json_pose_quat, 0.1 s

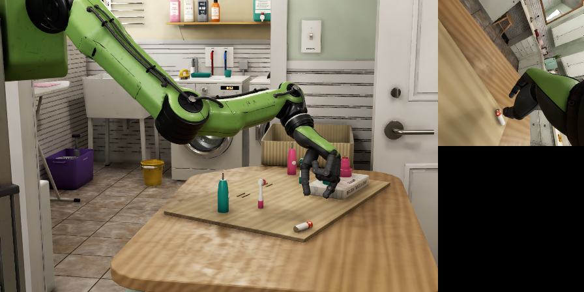R 382 -585 942, -45 -12 -88, 28 -96 -1, 15, tips 15 26 125, 15 67 126, 7 43 74, -10 40 66. Base. Camera -711 -1299 1292, 72 66 -19, 67 -74 -1
{"arm": {"position": [0.382, -0.585, 0.942], "rotation": [0.028, 0.961, 0.138, -0.239], "gripper": 0.015, "thumb": [0.015, 0.026, 0.125], "index": [0.015, 0.067, 0.126], "middle": [0.007, 0.043, 0.074], "ring": [-0.010, 0.040, 0.066]}, "base": [0.000, 0.000, 0.000]}

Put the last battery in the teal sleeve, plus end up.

{"arm": {"position": [0.363, -0.590, 0.933], "rotation": [0.014, 0.968, 0.064, -0.243], "middle": [0.007, 0.044, 0.074], "ring": [-0.010, 0.041, 0.066]}}
